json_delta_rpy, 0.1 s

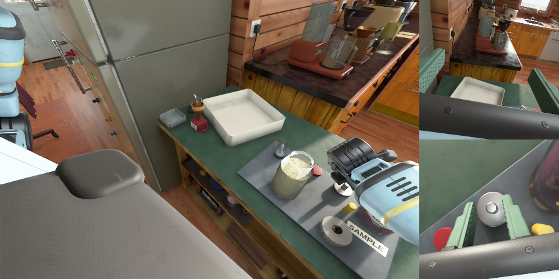R 685 -113 70, 48 -33 -81, -57 -82 0, 34. L 422 478 568, 97 -21 -7, -22 -97 -5, 110. Base. Camera 168 51 557, 55 45 -70, 63 -78 0

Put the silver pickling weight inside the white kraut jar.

{"right": {"position": {"x": 1.6, "y": -0.4, "z": -4.4}}}
